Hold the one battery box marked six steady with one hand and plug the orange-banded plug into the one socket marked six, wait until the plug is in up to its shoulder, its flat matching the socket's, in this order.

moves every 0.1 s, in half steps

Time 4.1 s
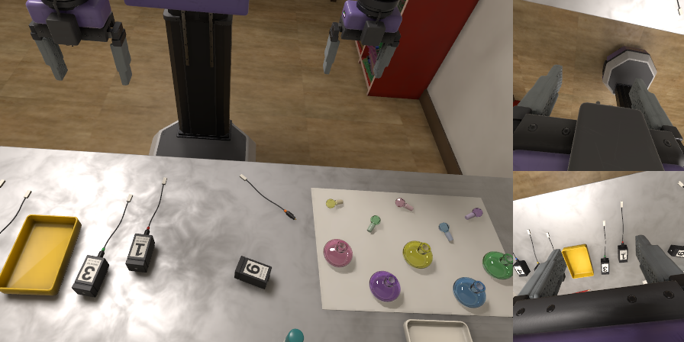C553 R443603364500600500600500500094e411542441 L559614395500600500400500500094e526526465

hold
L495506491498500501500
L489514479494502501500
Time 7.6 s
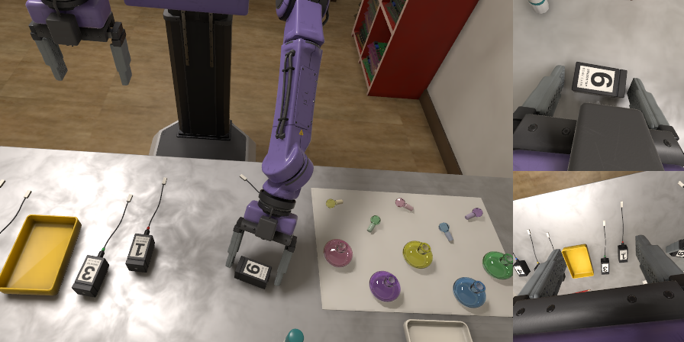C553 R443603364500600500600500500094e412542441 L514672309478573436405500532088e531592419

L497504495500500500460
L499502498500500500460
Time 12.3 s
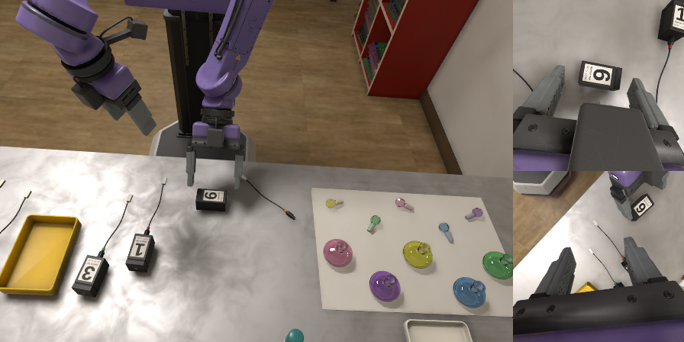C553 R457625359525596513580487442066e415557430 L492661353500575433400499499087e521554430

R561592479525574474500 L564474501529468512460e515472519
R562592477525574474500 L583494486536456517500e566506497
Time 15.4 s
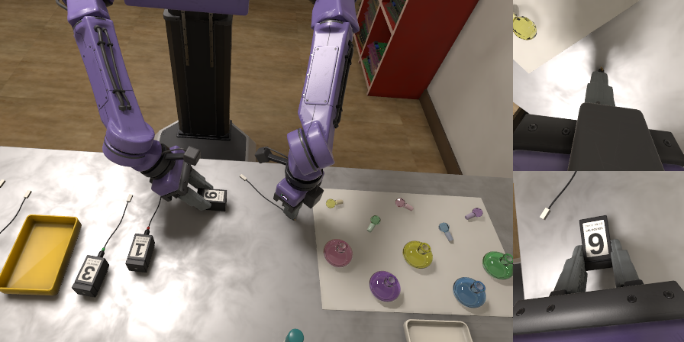C553 R488670350561579499499500400035e423595422 L534673345500600499434499425000e544585422

R500500500500500500490 L487502489
R500500500500500500490 L491502491
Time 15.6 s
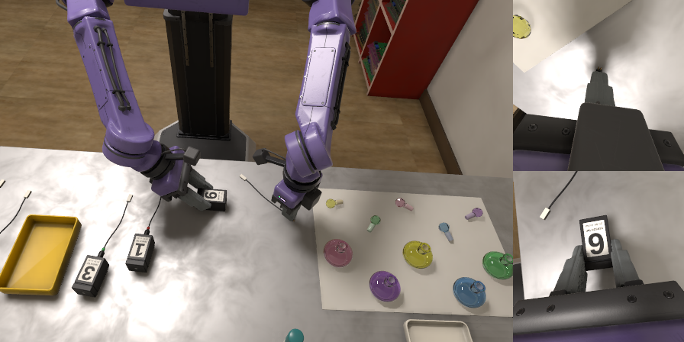C553 R488670350561579499499500400035e423595422 L533673344500600500434500425000e542586421

L495502494
L498498496
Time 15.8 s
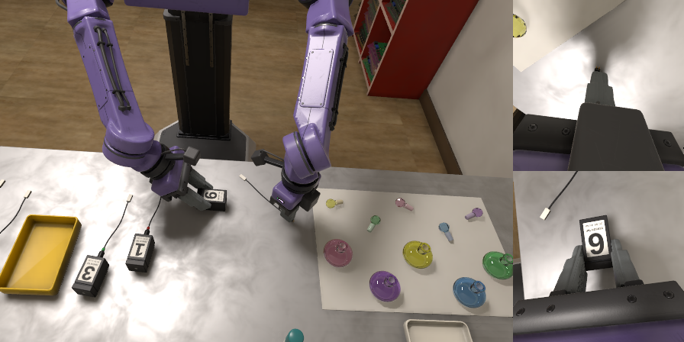C553 R488670350561579499499500400035e423596422 L533673343500600500434499425000e542587421

L500496500
L499490503
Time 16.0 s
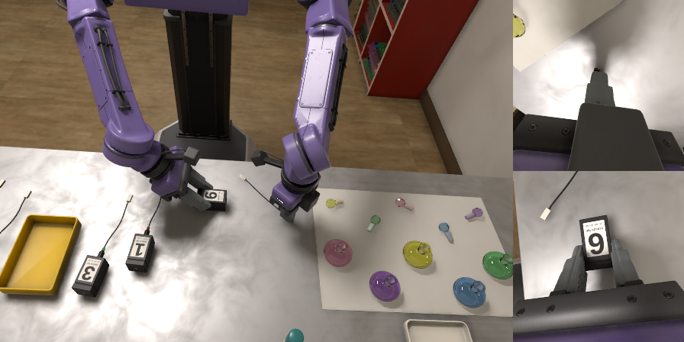C553 R488670350561579499499500400035e423596422 L533673343500600500434500425000e541587421

L498486505500502500532
L497486508
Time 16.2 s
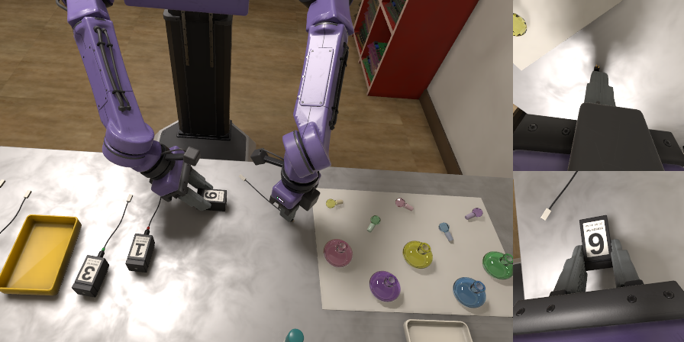C553 R488670350561579499499500400035e423596422 L533672343500600500433499425000e542586421

L497490511
L497492508
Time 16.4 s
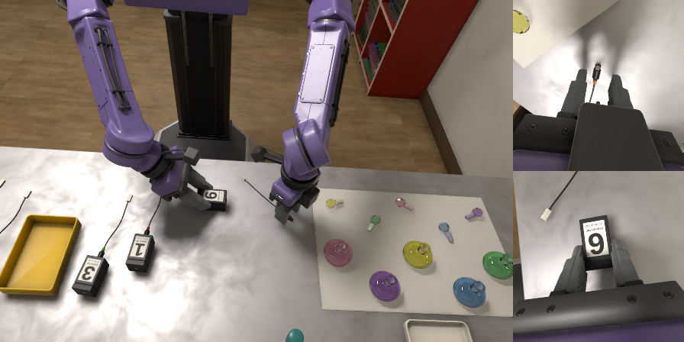C553 R488670350561579499499500400035e423596422 L532671344500600500433500426032e543584421

L497496506
hold
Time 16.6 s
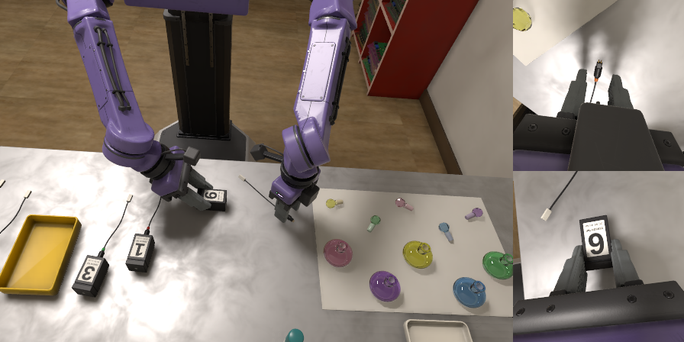C553 R488670350561579499499500400035e423596422 L532670345500600500433500426032e543583422

hold
hold
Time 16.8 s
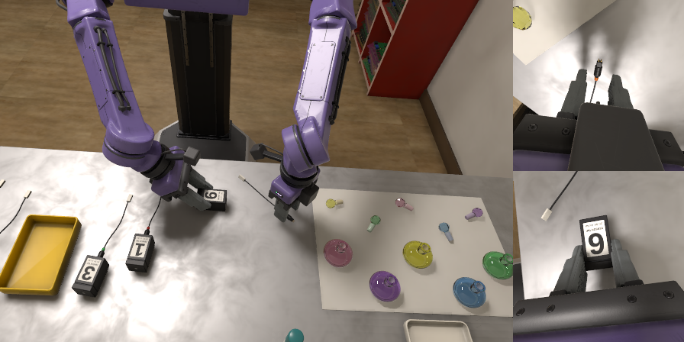C553 R488670350561579499499500400035e423596422 L532670345500600500433500426032e543583422

hold
hold
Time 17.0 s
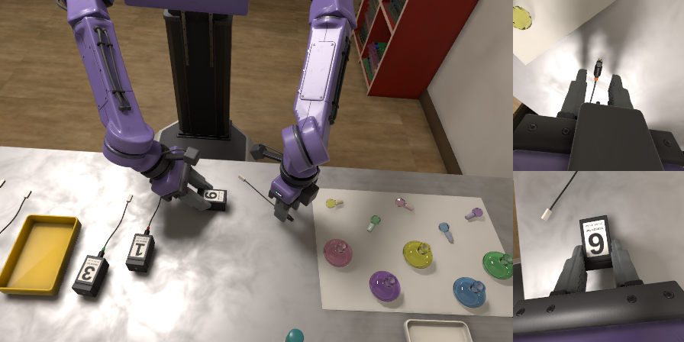C553 R488670350561579499499500400035e423596422 L532670345500600500433500426032e543583422

hold
hold
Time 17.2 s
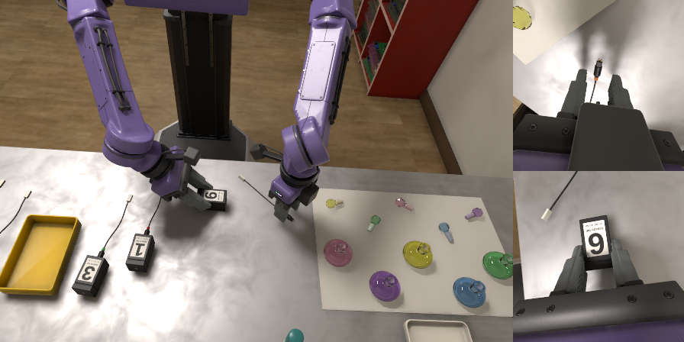C553 R488670350561579499499500400035e423596422 L532670345500600500433500426032e543583422

hold
L501500502
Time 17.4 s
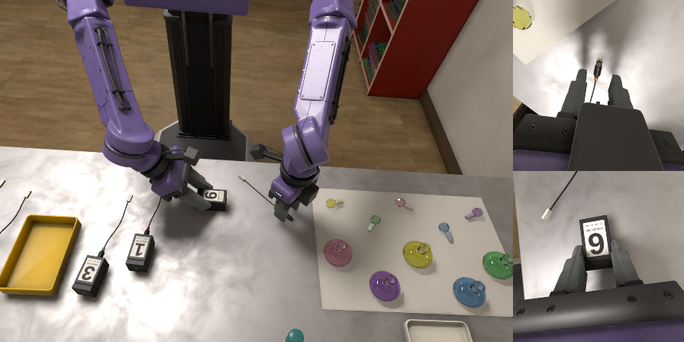C553 R488670350561579499499500400035e423596422 L532670345500600500433500426032e543583422

hold
hold
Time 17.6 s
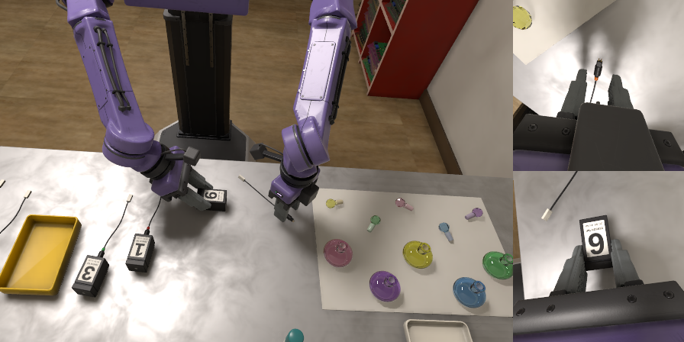C553 R488670350561579499499500400035e423596422 L532670345500600500433500426032e543583422

hold
hold
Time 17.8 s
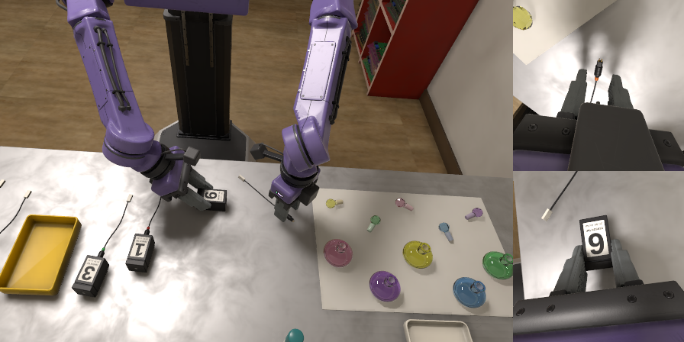C553 R488670350561579499499500400035e423596422 L532670345500600500433500426032e543583422

L500498500499500498500
L501494497492500493500e497476504
